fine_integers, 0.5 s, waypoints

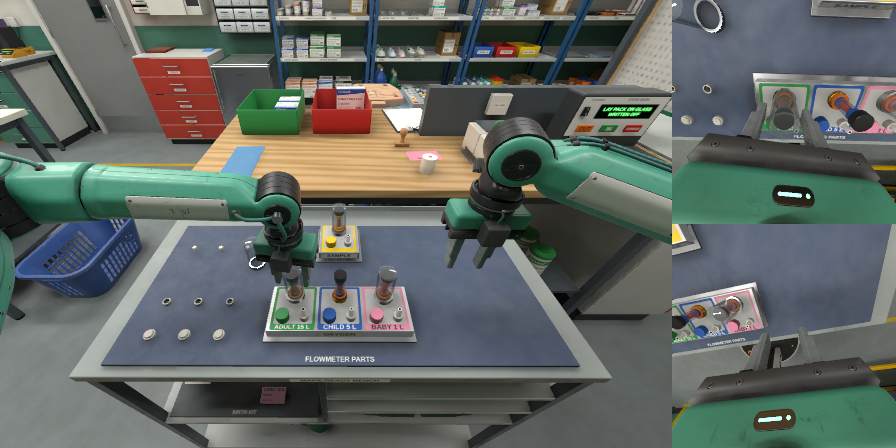R 457 -232 203, -2 1 -100, -1 -100 -1, 42. L 487 92 110, 1 0 -100, -15 -99 0, 50. Base. Head 0 41. Camera 139 -1 569, 75 0 -66, 0 -100 0
45669,-23196,20350,-31352,133,266,4187,48693,9244,10951,-31294,2366,-193,5040,0,0,0,14,7170

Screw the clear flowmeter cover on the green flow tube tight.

45671,-23199,20350,-31370,135,274,4187,48720,9202,10959,-27834,-14566,-124,5039,-5,19,-1,14,7170
